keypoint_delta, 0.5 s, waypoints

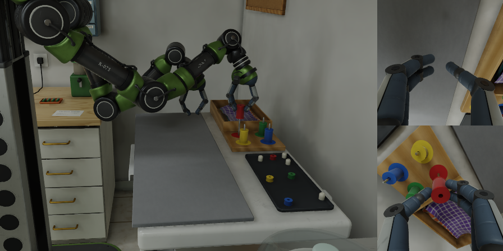R 196 382 1278, -5 100 2, -92 -5 40, 22, tips 0 -21 145, 12 17 147, -12 18 147. L 26 433 1380, 0 100 0, 99 0 13, 19, tips 0 18 145, 12 -17 146, -12 -17 146. Base. Camera 513, 1 34 94, 100 -2 0

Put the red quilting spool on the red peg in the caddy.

R501516499485500508512501496t500505499i500495499m500495498 L500500500505499500496499499t500500500i500500500m500500500 B500501500
